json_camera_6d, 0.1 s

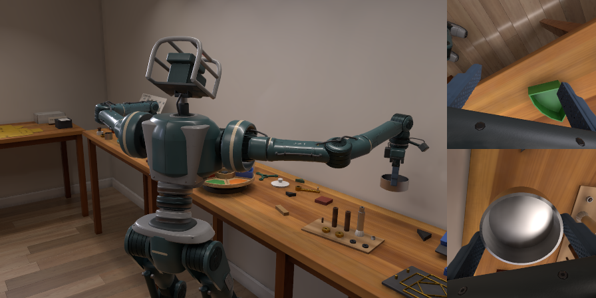R 632 108 1523, -1 97 25, -42 23 -88, 97. L -366 -12 2137, 0 97 24, 14 -24 96, 100. Base. Camera 1530, 0 -97 -25
{"right": {"position": [0.632, 0.108, 1.523], "rotation": [0.910, 0.114, -0.399, -0.415, 0.225, -0.881], "gripper": 0.097}, "left": {"position": [-0.366, -0.012, 2.137], "rotation": [-0.991, -0.036, 0.132, 0.137, -0.239, 0.961], "gripper": 0.100}, "base": [0.000, 0.000, 0.000]}

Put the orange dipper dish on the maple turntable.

{"right": {"position": [0.632, 0.108, 1.523], "rotation": [0.910, 0.113, -0.400, -0.415, 0.225, -0.881], "gripper": 0.087}, "left": {"position": [-0.429, -0.018, 2.161], "rotation": [-0.959, -0.077, 0.271, 0.282, -0.230, 0.932], "gripper": 0.101}, "base": [0.000, 0.000, 0.000]}
